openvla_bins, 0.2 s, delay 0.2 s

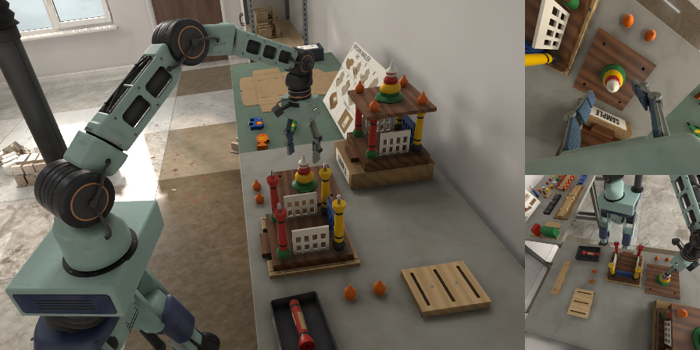R 123 -69 1214, 11 82 56, -77 -28 57, 81. Base. Camera 765, -10 -83 -55

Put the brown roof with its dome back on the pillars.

131 146 140 128 128 128 150 128 128 128
